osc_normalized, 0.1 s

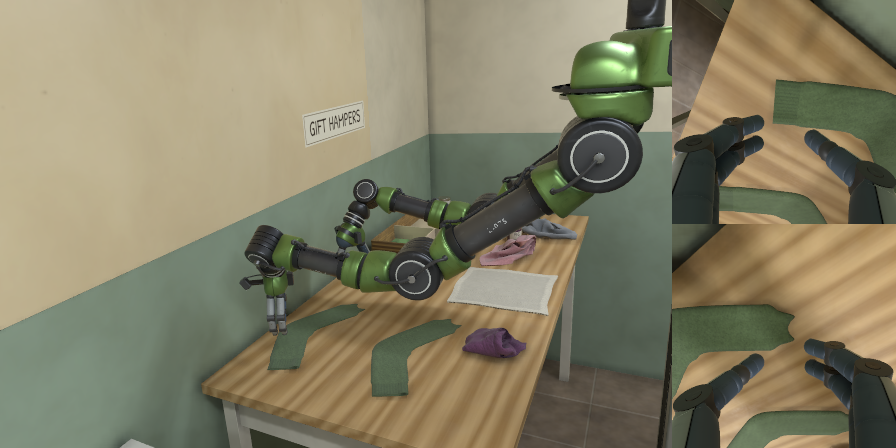R 737 -109 899, 0 0 -100, -46 -89 0, 40, tips 0 -29 145, 12 28 147, -12 28 147. L 758 233 898, 0 1 -100, 46 -89 -1, 40, tips 0 29 145, 12 -28 146, -12 -28 146. Base. Camera 20 1164 1500, 49 -82 -29, -87 -49 -8

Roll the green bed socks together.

[0.000, 0.000, 0.000, 0.000, 0.000, 0.000, 0.36, 0.000, 0.000, 0.000, 0.000, 0.000, 0.000, 0.000, 0.000, 0.000, 0.000, 0.000, 0.000, 0.000, 0.000, 0.000, 0.37, 0.000, 0.000, 0.000, 0.000, 0.000, 0.000, 0.000, 0.000, 0.000, 0.000, 0.000, 0.000]
